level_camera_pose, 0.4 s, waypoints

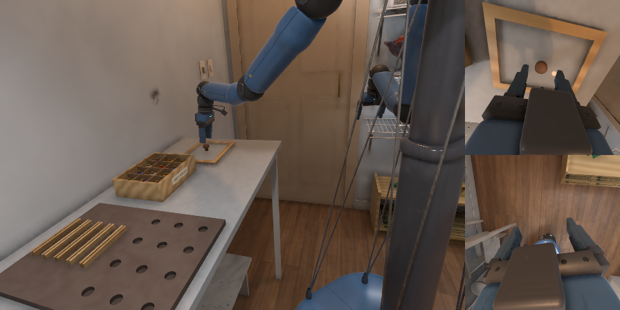R 633 397 1345, 3 94 34, 100 0 -9, 94. L -164 403 1244, -13 99 4, 34 0 94, 56. Base. Camera 477, -4 37 93, 100 9 0
R658599586503594534600500491094 L459601561487599504534500594056 B500500500

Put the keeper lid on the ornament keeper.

L459610560487599505534500594056
